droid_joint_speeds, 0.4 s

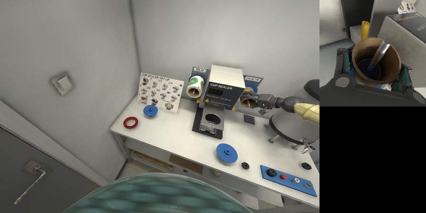R joints 93 85 73 101 122 23 -156, 774 -545 293, 73 44 -53, 18 62 77, 80. Torso joints 771. Base. Camera 131 0 841, 70 5 -72, 7 -100 0

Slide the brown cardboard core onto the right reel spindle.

[0.00, 0.00, 0.00, 0.00, -0.01, 0.00, 0.02, 0.16, 0.000, 0.000, 0.000, 0.000]
